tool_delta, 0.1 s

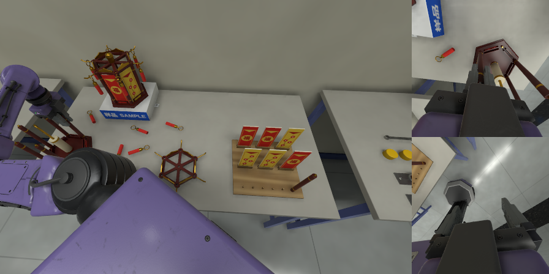R 504 357 -101, 0 100 0, 80 0 -60, 94. L -577 560 436, 0 100 0, -9 0 -100, 15. Base. Head 37 57. Camera 711, 0 84 54, 100 0 0

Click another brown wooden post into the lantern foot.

R500500500 L500500501500500500519 B500500500
